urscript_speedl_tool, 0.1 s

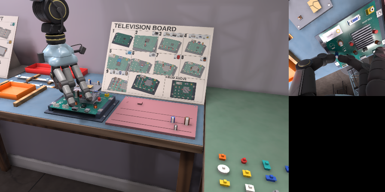R -279 335 714, 3 100 -2, 68 -3 -73, 5, tips 0 -16 158, 30 118 163, 0 13 160, -30 118 162. Camera 379, 1 43 90, 100 -2 0

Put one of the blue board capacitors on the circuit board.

speedl(in_tool([-0.001, -0.002, 0.008, 0.00, 0.00, 0.00]), a=5)
rq_move(251)
set_thumb([0.000, 0.000, 0.000])
set_index([0.000, 0.000, 0.000])
set_middle([0.000, 0.000, 0.000])
set_ring([0.000, 0.000, 0.000])
